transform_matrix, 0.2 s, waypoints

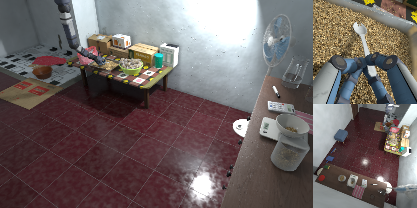R 392 -80 79, 76 -15 -63, -46 -81 -37, 0, tips 0 -6 144, 11 0 146, -4 9 146, -13 -2 146. Base. Camera -1689 -1346 1172, 78 22 -59, 28 -96 2
matrix: 0.448 -0.463 0.765 0.392 -0.571 -0.806 -0.153 -0.080 0.687 -0.368 -0.626 0.079; gripper: 0.000; thumb: 0.000 -0.006 0.144; index: 0.011 0.000 0.146; middle: -0.004 0.009 0.146; ring: -0.013 -0.002 0.146
base: 0.000 0.000 0.000

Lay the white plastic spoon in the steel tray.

matrix: 0.448 -0.467 0.762 0.387 -0.572 -0.805 -0.156 -0.080 0.687 -0.366 -0.628 0.063; gripper: 0.002; thumb: 0.000 -0.008 0.143; index: 0.012 0.000 0.146; middle: -0.003 0.010 0.145; ring: -0.013 -0.002 0.145
